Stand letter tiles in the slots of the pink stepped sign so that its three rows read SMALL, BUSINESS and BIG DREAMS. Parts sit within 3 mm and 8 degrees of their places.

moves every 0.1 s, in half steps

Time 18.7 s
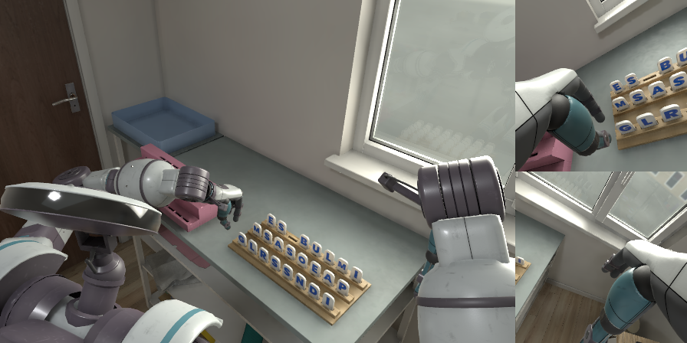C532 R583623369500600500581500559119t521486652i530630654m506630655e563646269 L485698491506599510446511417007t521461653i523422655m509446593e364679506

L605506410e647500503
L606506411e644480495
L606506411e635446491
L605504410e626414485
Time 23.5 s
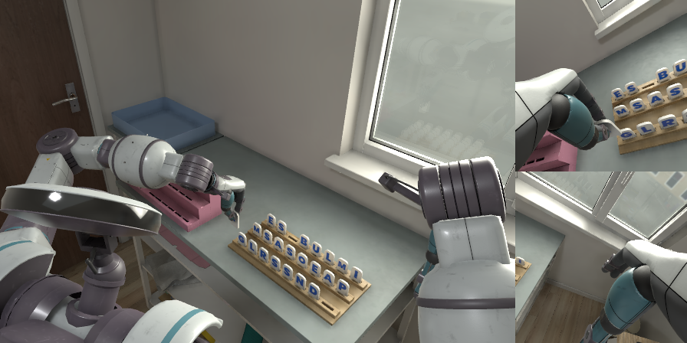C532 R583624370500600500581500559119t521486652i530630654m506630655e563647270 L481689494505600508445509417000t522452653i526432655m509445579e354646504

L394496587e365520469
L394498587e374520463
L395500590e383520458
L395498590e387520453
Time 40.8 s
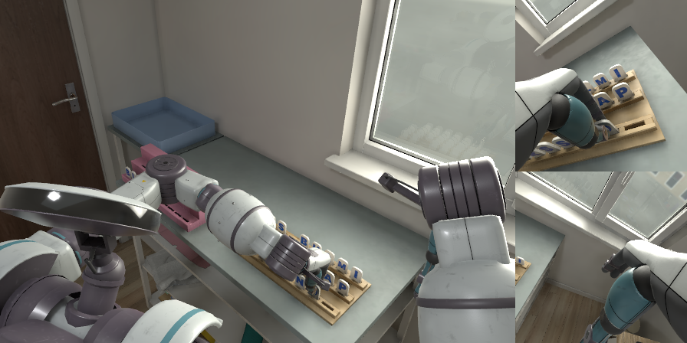C532 R583624369500600500581500559119t521486652i530630654m506630655e563646269 L543715442505600508445509417000t522453654i524429656m509446593e437657489

Lt500497500i500505500
Lt501494498i501507498m500500499
L500492500t501487495i502513495m500501496
L500478500t502482493i503518493
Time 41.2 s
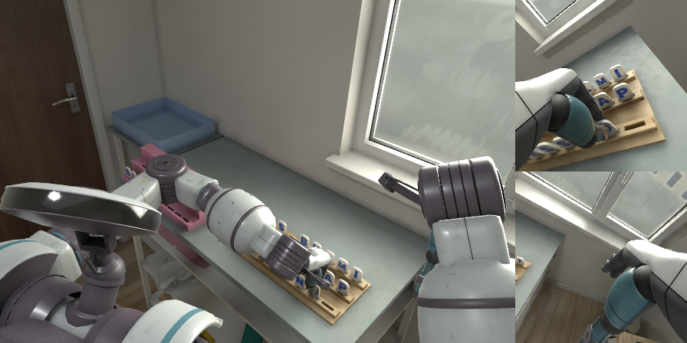C532 R583624369500600500581500559119t521486652i530630654m506630655e563646269 L543714442505600508445509417000t522452653i525431655m509446591e437657489

L499452502i503517493m500500496
L499424502t502482494i503518493m500500496e495432496
L491414507m500500496e484406497
L478416516m500500496e470420504
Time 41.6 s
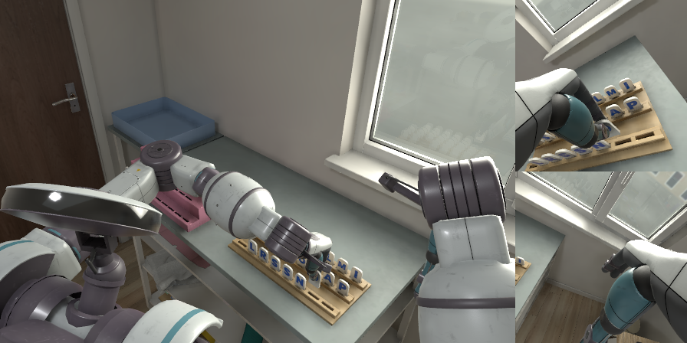C532 R583624369500600500581500559119t521486652i530630654m506630655e563646270 L542699443505600508445510417000t521451653i524431655m509446586e435646488

L453440538e441458525
L424464563m500500496e413482540
L403482582e384496552
L394490587m500500496e368500552
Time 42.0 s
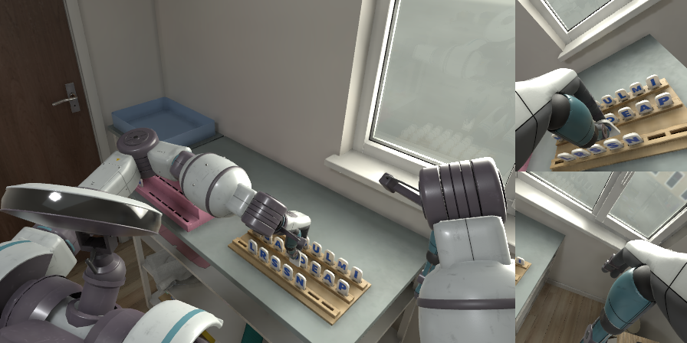C532 R583624370500600500581500559119t521486652i530630654m506630655e563646270 L526692456506600508446510417000t521451653i524431655m509446581e419640496

L394492587499500502500e365502544
L394492587m500499498e365506535
L394492587e359510528
L394496587e356510520
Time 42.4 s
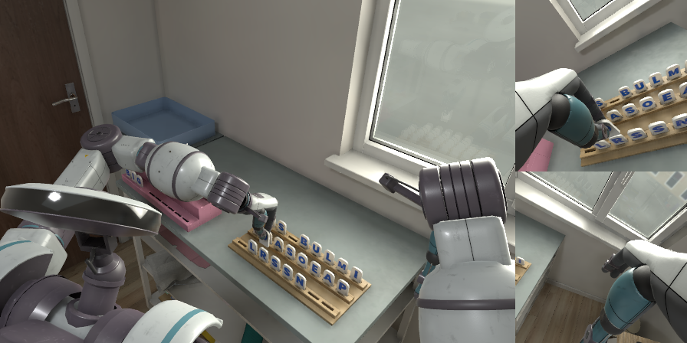C532 R583624369500600500581500559119t521486652i530630654m506630655e563646269 L505690473505600508445509417000t521451653i524431655m509445579e390641504

L394494587e357520512
L394494587e361534505
L394494587e357536497
L394496587e360522485
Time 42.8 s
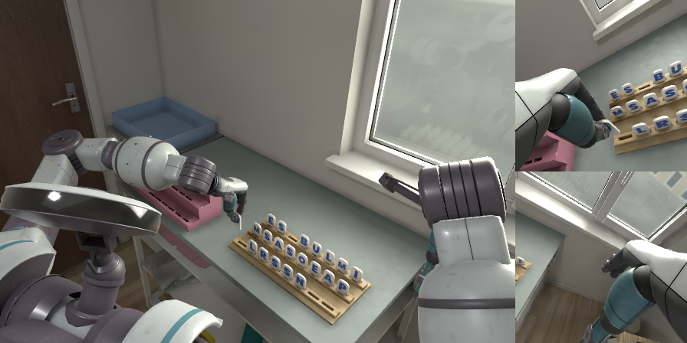C532 R583624369500600500581500559119t521486652i530630654m506630655e563646269 L483689491505600508445509417000t521451653i524431655m509445579e361647505

L394496587e360516476
L395496585e365520469
L395498585e370522463
L394500587e379518456
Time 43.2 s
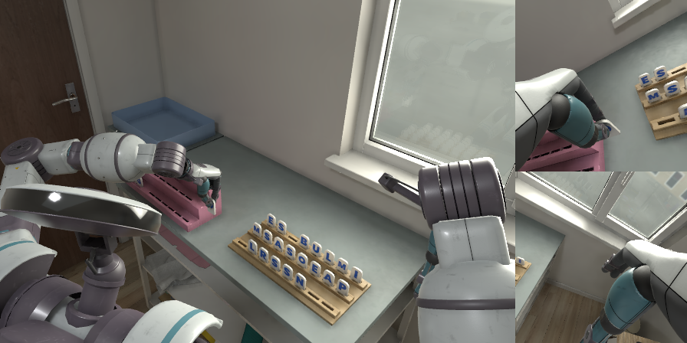C532 R583624369500600500581500559119t521486652i530630654m506630655e563647270 L462689509505600508445509417000t521451653i524431655m509445579e333651499

L394500587e382516451
L394504587e390518448
L394508587e401518446
L394510587e410520446
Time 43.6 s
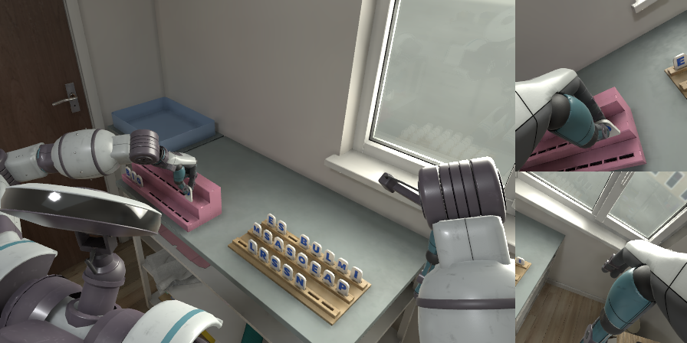C532 R583623369500600500581500559119t521486652i530630654m506630655e563647270 L440690527504600508445509417000t521451653i524431655m509445579e311654489

L395512585e423518447
Re500498500 L395514585e428518449
L394514587503498499500e438516451
Re504506506 L394518587e444516454
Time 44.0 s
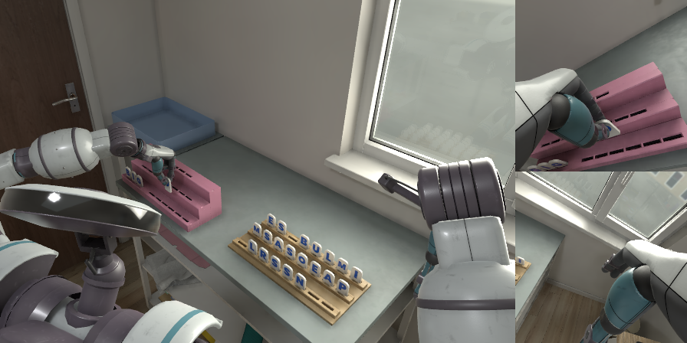C532 R582624369500600500581500559119t521486652i530630654m506630655e563647270 L418693545504600508446509416000t521451653i524431655m509445579e296658478

L402512584e453508458
L411510575
L427514558500500500500
L449508541
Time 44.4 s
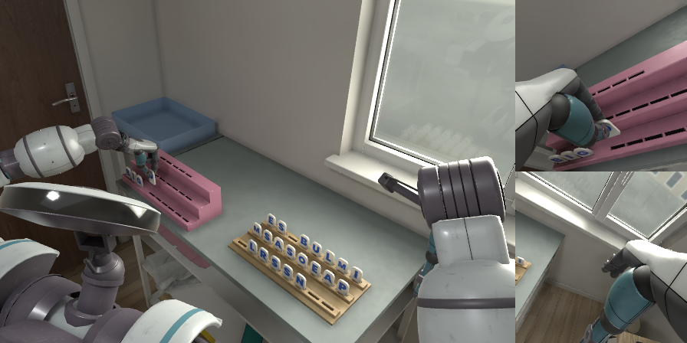C532 R582623369500600500581500559119t521486652i530630654m506630655e563646269 L401695559505600508446509417000t521451653i524431655m509445579e289660472

L472506525
hold
hold
hold
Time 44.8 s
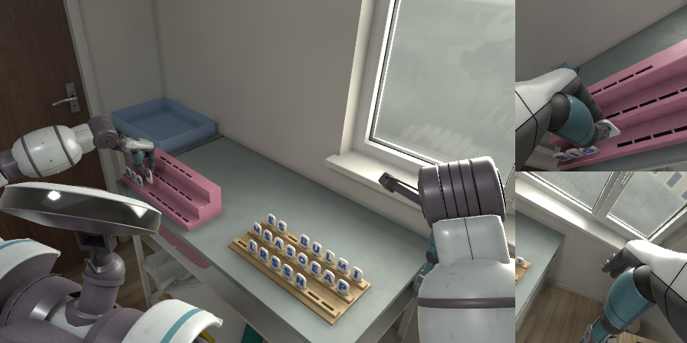C532 R583624369500600500581500559119t521486652i530630654m506630655e563646269 L399696561505600508446510417000t521451653i524431655m509445579e288660471

hold
L501524498
L501550498501502498500
L500564500
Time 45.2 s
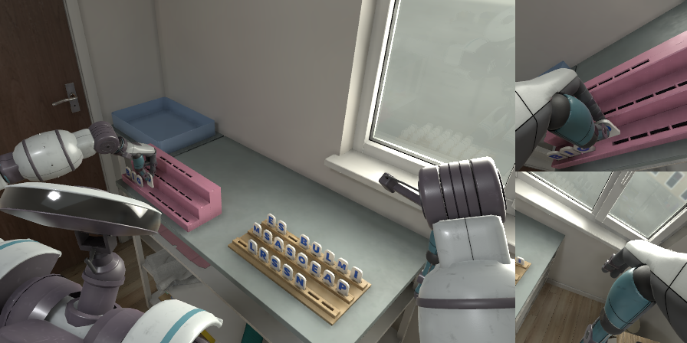C532 R583624369500600500581500559119t521486652i530630654m506630655e563646269 L399700560505600508445510417000t521451653i524431655m509445579e287662470

L499558502
L500544500
L501534498t502487495i502513495m500499500
L500526500t501496499i501504499
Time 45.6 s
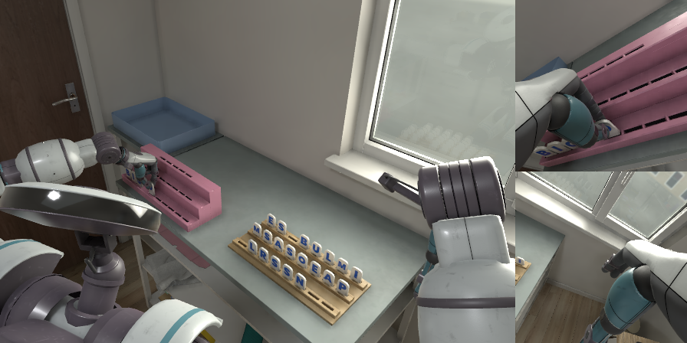C532 R583624369500600500581500559119t521486652i530630654m506630655e563646269 L399711560506599509445510417000t521451653i524431655m509445579e287664469

L500526500t500501500i500499500m500501500
L500516500m500501500
L500506500t500501500
Li500499500
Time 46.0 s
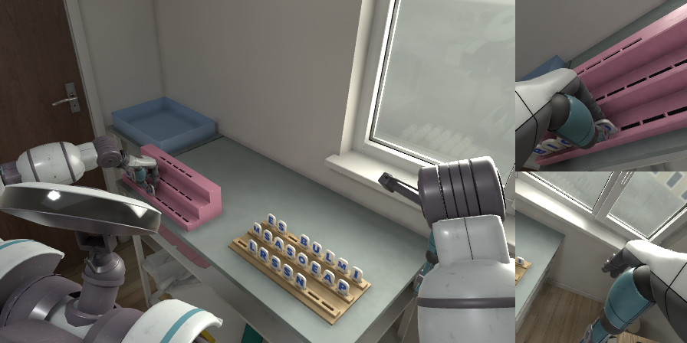C532 R583624369500600500581500559119t521486652i530630654m506630655e563646269 L399713560506599509445510417000t521453653i524429655m509446579e287665469

Lt500503500i499497500
Lt500507499i499494499m500500502
L500496500t500507500m500500505e498492499
L500480500t501504500i500497500e498488499
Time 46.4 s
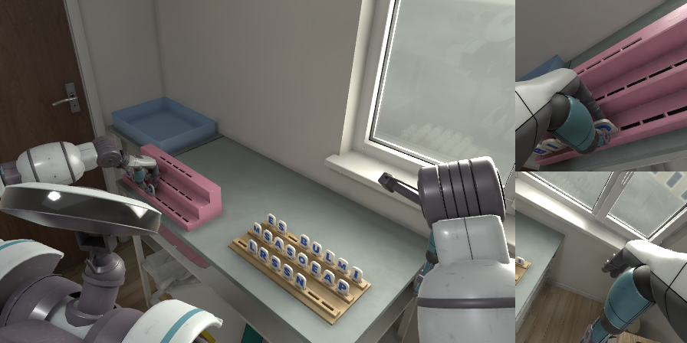C532 R583624369500600500581500559119t521486652i530630654m506630655e563646269 L399713560506599509445510417004t521459653i524424654m509446582e287665469

L503458499t501502500m500500509
L509440493t500502500i500499500
L523436482m499499505
L552446461m499500503
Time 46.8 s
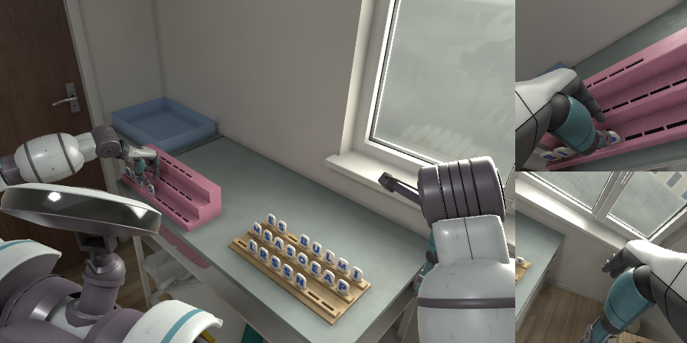C532 R583623369500600500581500559119t521486652i530630654m506630655e563646270 L402701558506599509445511417007t521461653i524423655m509445590e287662470

L578466440m500500503e526486526
L597476427e537484536
L603478423
L605482419
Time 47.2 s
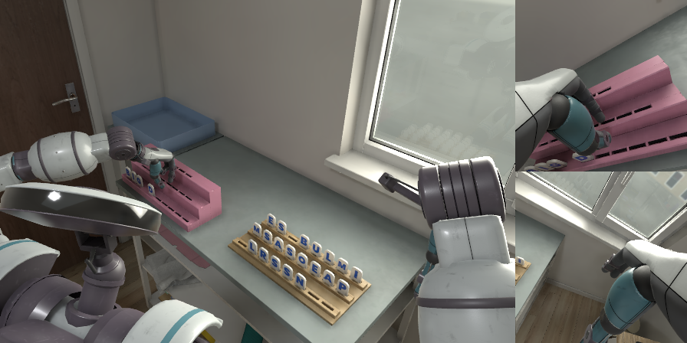C532 R583624369500600500581500559119t521486652i530630654m506630655e563646269 L422696543506599509445511417007t521462653i524422655m509446593e294660477

L605482419e563490551
L605482419e573482554
L607484420e583480556
L607490420499500502500e589482556
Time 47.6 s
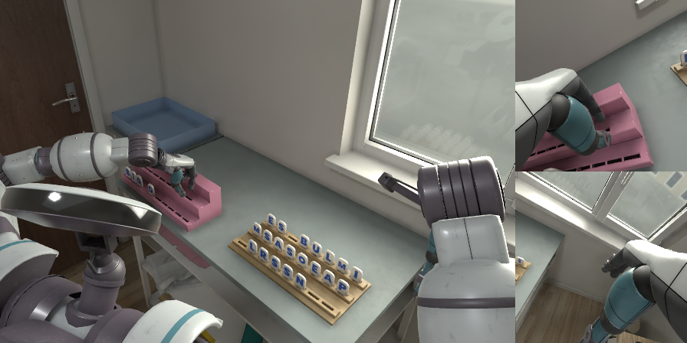C532 R583624369500600500581500559119t521486652i530630654m506630655e563646270 L443693527506599509445511417007t521462653i524422655m509446593e309657488

L608498418e598484556
L605506419e604486552
L606516417e609496550
L605520419e618496545
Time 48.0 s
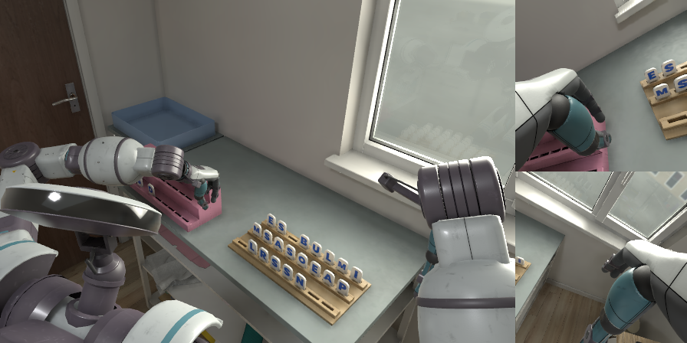C532 R583624369500600500581500559119t521486652i530630654m506630655e563646270 L465694510505599509445510417007t521462653i524422655m509446593e330654498

L605524419e622498540
L604522421e630496533
L605524419e632498527
L605526419e635502520
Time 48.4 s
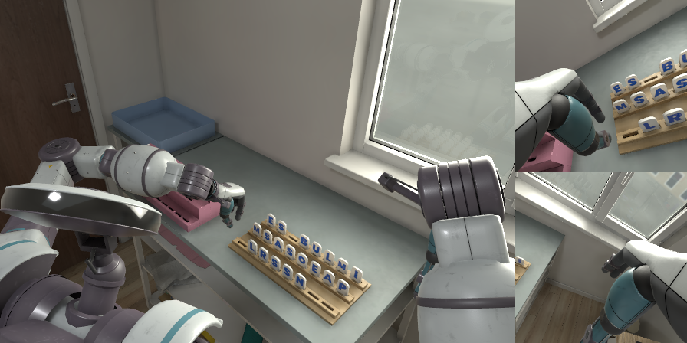C532 R583623369500600500581500559119t521486652i530630654m506630655e563646270 L486699493505599509445510417007t521462653i524422655m509446593e356654505

L602528422499500502500e639508512
L594528430e627510505
L581526439e607510499
L559518456e576506496
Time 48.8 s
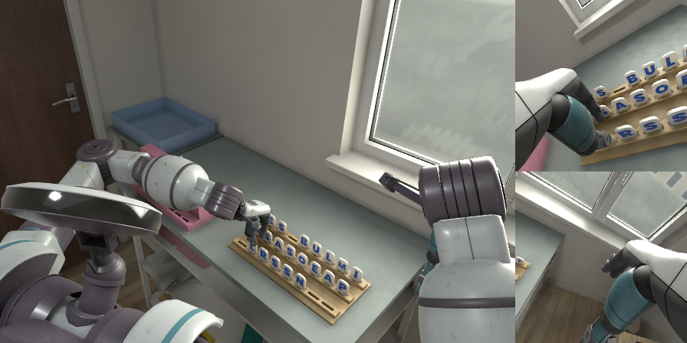C532 R583624369500600500581500559119t521486652i530630654m506630655e563646269 L503704481504600508445509417007t521462653i524422655m509446593e382655506

L535514470e547504497
L516506488e520506500
L506502496e504506502
Le497502501
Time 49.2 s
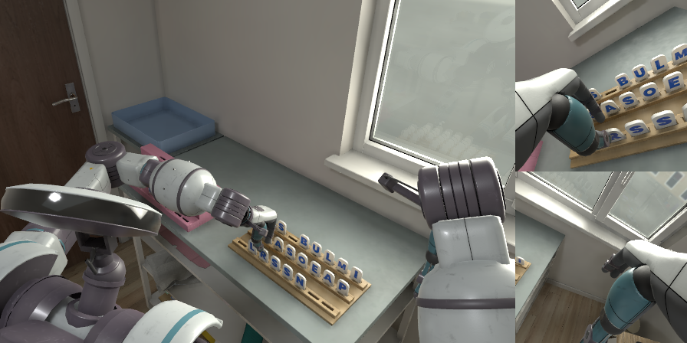C532 R583624369500600500581500559119t521486652i530630654m506630655e563647270 L508706477504600508445509417007t521462653i524422655m509446593e389656506

hold
hold
hold
hold
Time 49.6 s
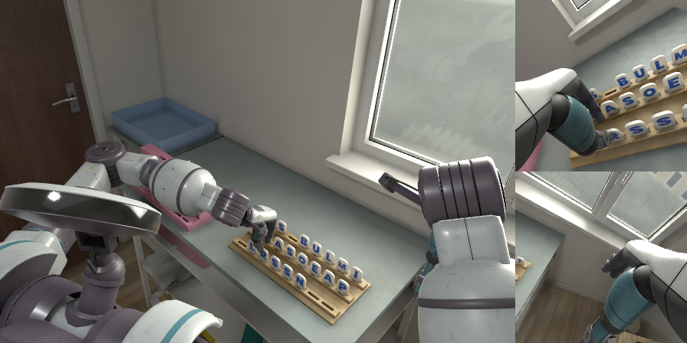C532 R583624369500600500581500559119t521486652i530630654m506630655e563646269 L508706477504600508445509417007t521462653i524422655m509446593e389656506

L500520500
L498540499t500499500
L498548499t500495500i500503500
L499538502e495520502
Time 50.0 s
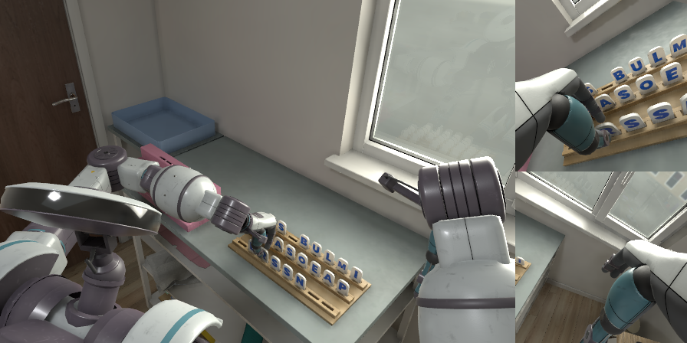C532 R583624369500600500581500559119t521486652i530630654m506630655e563646269 L508713477504600508445509417004t521459653i524424655m509446593e389660506

L499522502t500496500i500503500e497508501
L500508500t500496500i500504500
Lt500496500
Lt500496500i500504500
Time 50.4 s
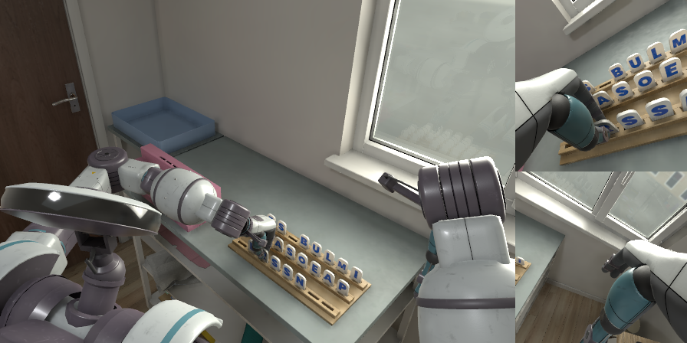C532 R583624369500600500581500559119t521486652i530630654m506630655e563646269 L508715477504600508445509417000t521454653i524428655m509446593e389661506

Lt500496500i501504500
L500496500t500496500i501504500
L500484500t500497499i500502499
L500466500t501491497i501508497m500500497
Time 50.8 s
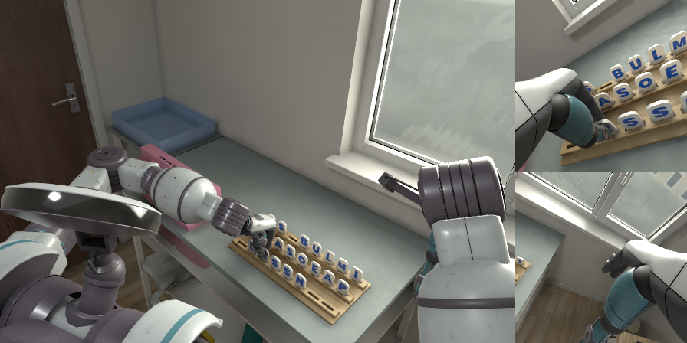C532 R583624369500600500581500559119t521486652i530630654m506630655e563646269 L508713477504600508445509417000t522452653i524429655m509446593e389660506

L499440502t501485494i502515494m500501496e496466500
L497420503t502484494i503516494e492450499
L486414511i503517494m500500496e478450499
L471424522m500500496e461460500
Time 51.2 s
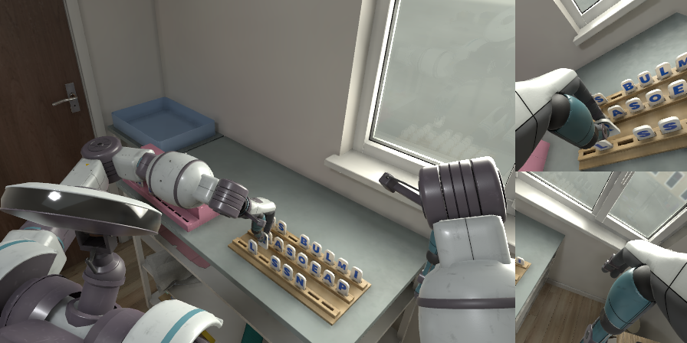C532 R583624369500600500581500559119t521486652i530630654m506630655e563646269 L507699478505600509445510417000t522451653i525430654m509446588e387652506

L441448544m500500496e420478504
L416466564498500499500m500500496e385492502
L397482577e364502497
L391488579t502484494m500500496e362512490
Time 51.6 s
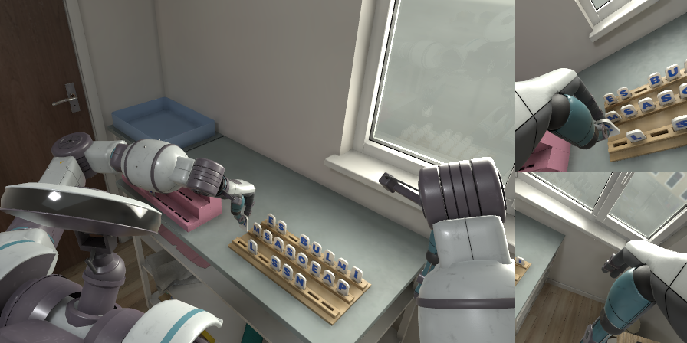C532 R583624370500600500581500559119t521486652i530630654m506630655e563646269 L488691491505600508445509417000t522451653i525431655m509446583e367650506

L393488580e364512482
L396490579m500499497e367512475
L393492580e368508467
L393494580e377514462
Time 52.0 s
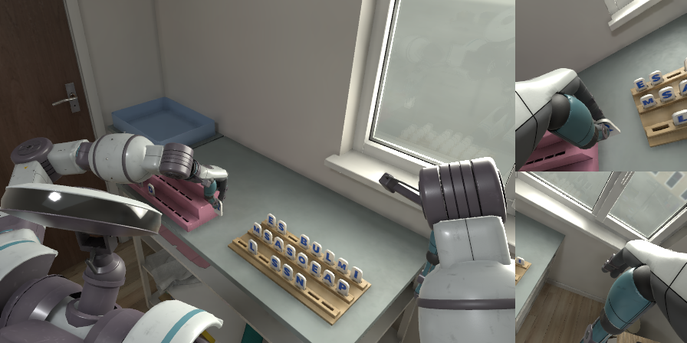C532 R583624369500600500581500559119t521486652i530630654m506630655e563646269 L467689508505600508445509417000t522451653i525431655m509445580e339652501

L392494582e384512456
L393496580e390516452
L393500580e398516449
L393504580e401518446
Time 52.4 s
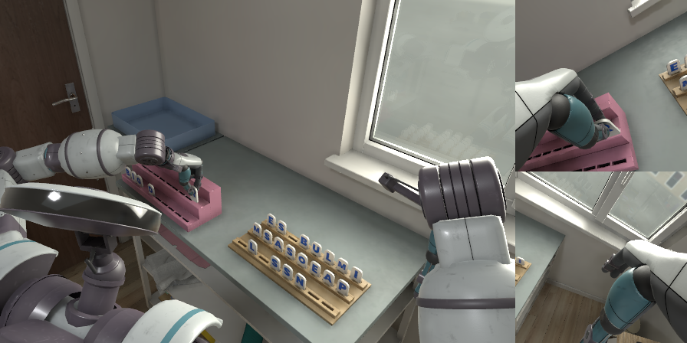C532 R583624369500600500581500559119t521486652i530630654m506630655e563646269 L445689524505600508445509417000t522451653i525431655m509445579e316655492

L393510580e410518446
Re500498500 L393516580e418516447
L396520579e429516447
L398520578e435510448
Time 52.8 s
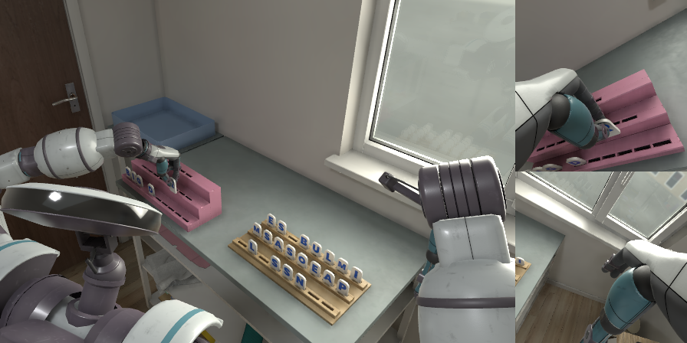C532 R583623369500600500581500559119t521486652i530630654m506630655e563646269 L423692541505600507445509417000t522451653i525431655m509445579e299658481

Re500500500 L404522569
L418516562503498499500
L441516546
L463508530
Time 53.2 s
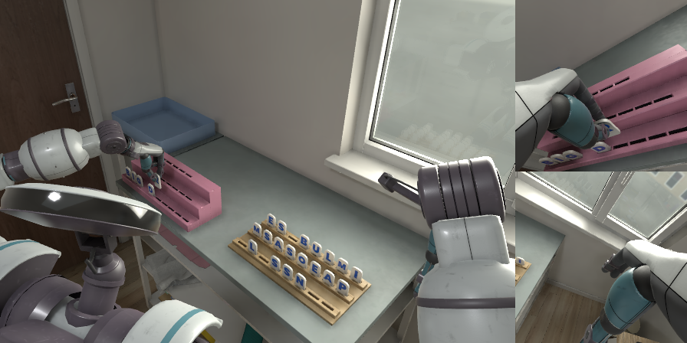C532 R583623370500600500581500559119t521486652i530630654m506630655e563646269 L408695552505600508446510417000t522451653i525431655m509445579e290661473

L481504514
L494500504
hold
hold
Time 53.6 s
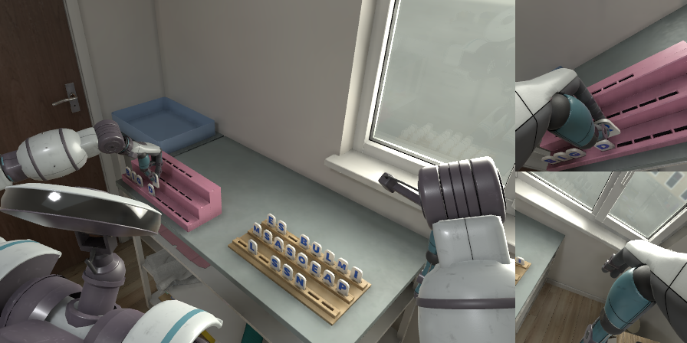C532 R583624369500600500581500559119t521486652i530630654m506630655e563646269 L407696553505600508446510417000t522451653i525431655m509445579e289661472

L501526498503502499500
L501550498503504499500e492508492
L499564497e492510492
L500556500e495510496
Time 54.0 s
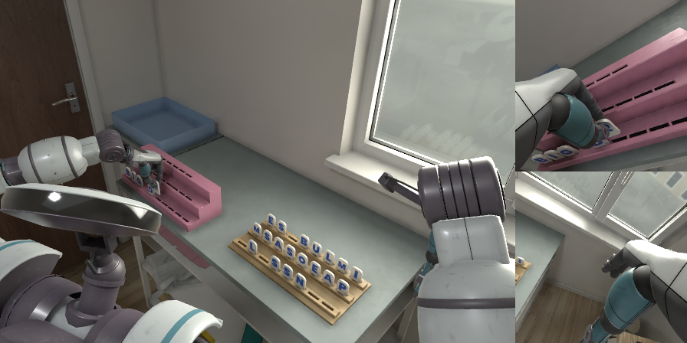C532 R583623369500600500581500559119t521486652i530630654m506630655e563646270 L406705553505599509444511418000t522451653i525431655m509445579e288663471

L501546498e495510496
L500534500t502488496i502512496m500499499
L500528500t501496499i501504499m500500499
L500526500t500501500i500499500m500501500
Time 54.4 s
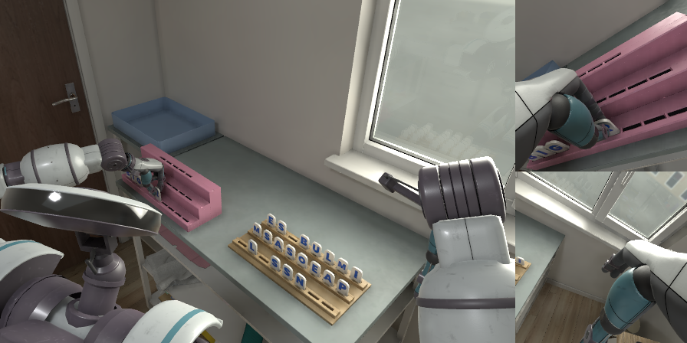C532 R583624369500600500581500559119t521486652i530630654m506630655e563646270 L407712553505599509444511418000t522452653i525430655m509445579e288665471

L500516500m500501501
Lt500501500
Li500499500
Lt500503500i499497500
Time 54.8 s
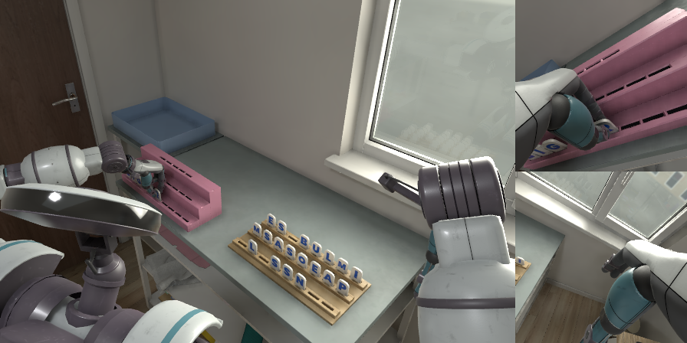C532 R583624369500600500581500559119t521486652i530630654m506630655e563646270 L407713553505599510444511418000t521453653i525428655m509445580e288665471

Lt500504499i499496499
L500496500t500504500
L500478500t500504500i500498500m500499504
L503454499t500504501i500498501m500500505
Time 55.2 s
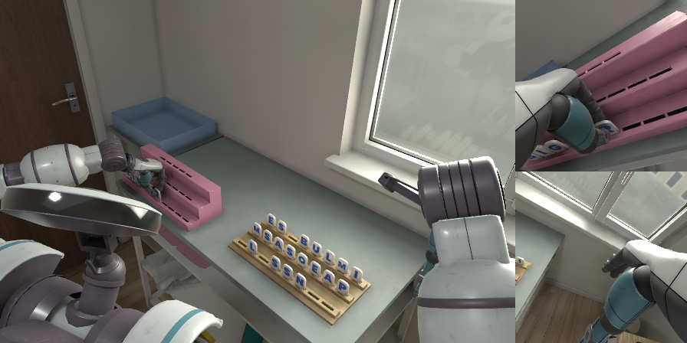C532 R583624370500600500581500559119t521486652i530630654m506630655e563646270 L407711553505599510444511418003t521458653i524424654m509445582e288665471

L517432496t500504501i499498501m500502506
L535420489m500501508
L571420478t500502500e541472540
L601428470i500499500m500499505
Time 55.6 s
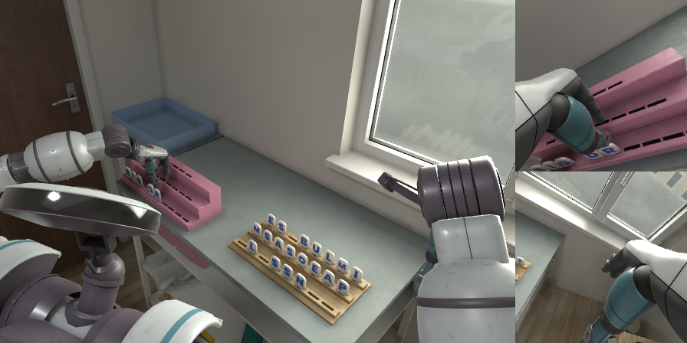C532 R582623369500600500581500559119t521486652i530630654m506630655e563646269 L416695550506599510444511418006t521461653i523423655m509446590e292662475

L620440465
L625454463m499500502e592476569
L631468461e596478566
L631478459e604480563
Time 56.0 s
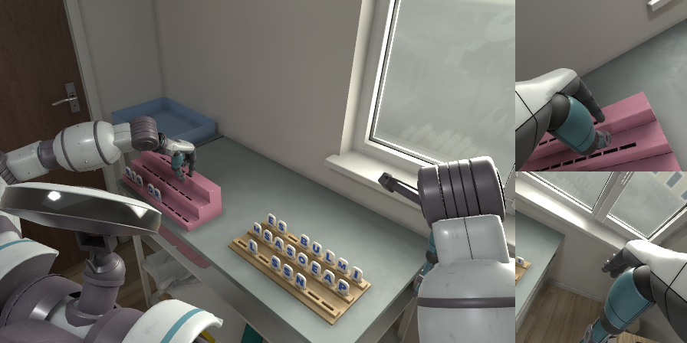C532 R583624369500600500581500559119t521486652i530630654m506630655e563646269 L442686542505599509444511418007t521462653i523422655m508446592e311656489

L634490458e611484560
L633494460500500500500e618482554
L633510460497500501500e621488548
L631526461e619498541
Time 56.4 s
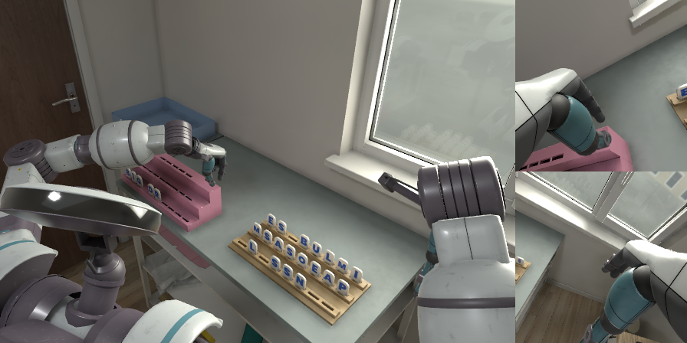C532 R583624369500600500581500559119t521486652i530630654m506630655e563646270 L469686534505600508445509417007t521462653i523422655m508446593e334653500

L628542462e620510535
L624552460e619514528
L623554462e619518522
L621554463e620520515
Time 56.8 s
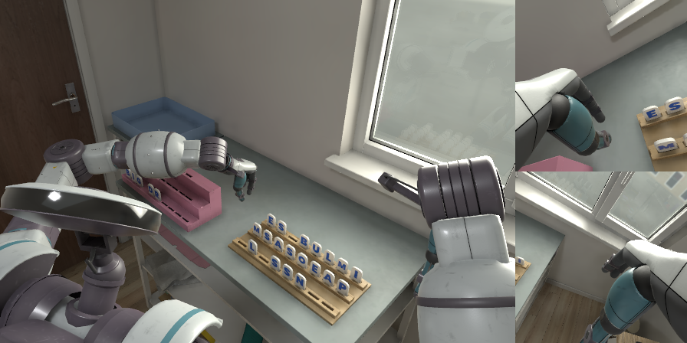C532 R583623369500600500581500559119t521486652i530630654m506630655e563646270 L495697526504600508445509417007t521462653i523422655m508446593e359655506

L611552466e612524509
L597546468e594522504
L571534477501498498500e574516500
L546522485e546510498
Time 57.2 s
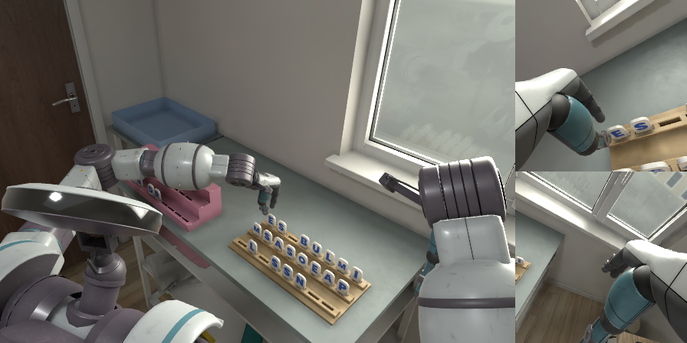C532 R583624370500600500581500559119t521486652i530630654m506630655e563646270 L513705520504600508445509417007t521462653i524422655m508446593e379659507

L520510494
hold
L499500502
hold
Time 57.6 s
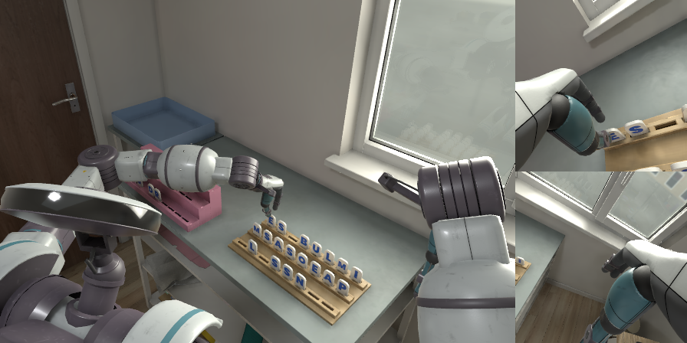C532 R583624369500600500581500559119t521486652i530630654m506630655e563646269 L515706519505600508445510417007t521462653i524422655m508446593e382660507

L500502500
L500518500
L497538501499500502500t500498500i500502500
L497546501t500495500i500506500
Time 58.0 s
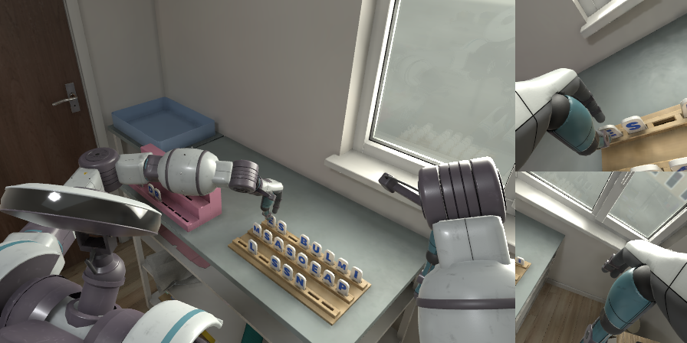C532 R583624369500600500581500559119t521486652i530630654m506630655e563646269 L514711519504600508445509417006t521461653i524423655m508446593e382662507

L499536502t500495500
L500520500t500495500i501506500
Lt500495500i501506500
Lt500495500i501506500
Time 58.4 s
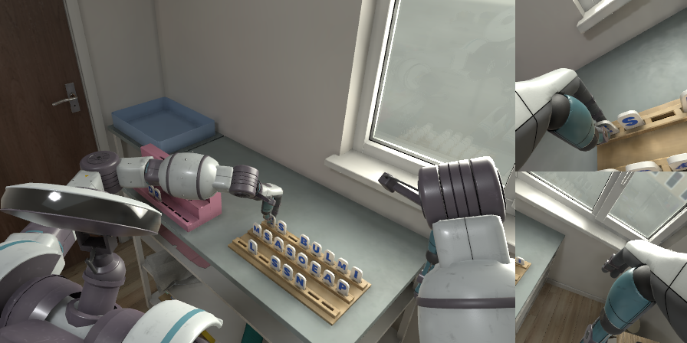C532 R583624369500600500581500559119t521486652i530630654m506630655e563646270 L514715520504600508445509417000t521455653i524430656m508446593e382665507

Lt500495500i501506500
Lt501497499i501505499
L500498500t501491497i502511496m501500497
L500486500t502484494i503517493m501500496e500486500
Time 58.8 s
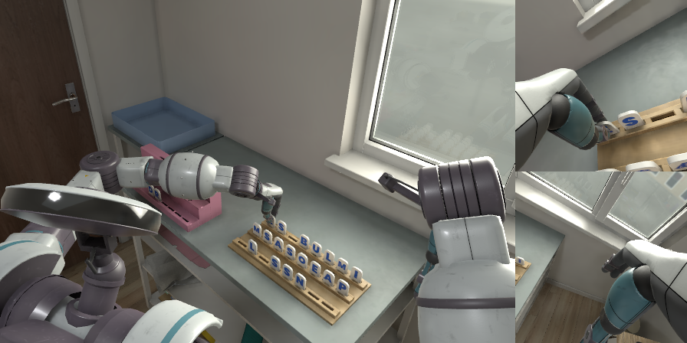C532 R583624369500600500581500559119t521486652i530630654m506630655e563646269 L514714520504600508445509417000t521454653i525433655m509446591e382665507

L500464500t502482493i503517492e500476500
L498430499t502481493i503518493m500500496e498458499
L493408501t502482494m500500496e494454499
L474400508m500500496e477448499
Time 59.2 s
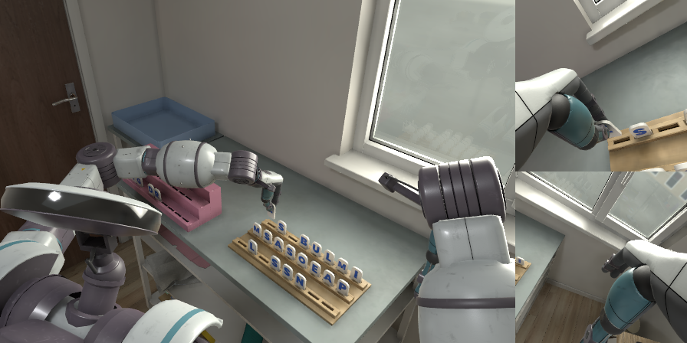C532 R583624369500600500581500559119t521486652i530630654m506630655e563646269 L513700520504600508445509417000t522452653i527433655m509446586e382658507

L448414514m500500496e452458499
L413426523e414466497
L384444530m500500496e387480494
L370452533e374488489
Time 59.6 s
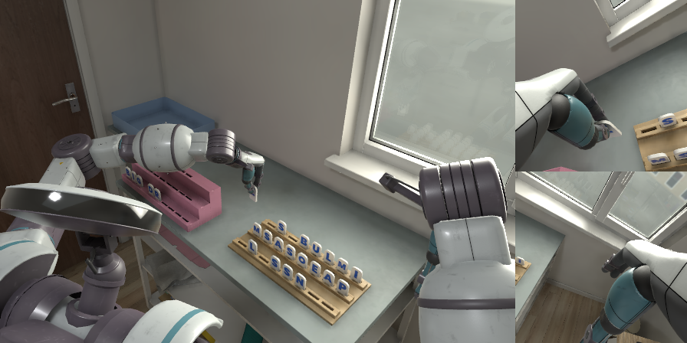C532 R583624369500600500581500559119t521486652i530630654m506630655e563646269 L495686525505600508445509417000t521452653i527433655m509446581e366651506

L367454534e373492482
L369458535t503483494m500499498e378490475
L367464534e378496469
L366480533e379506462
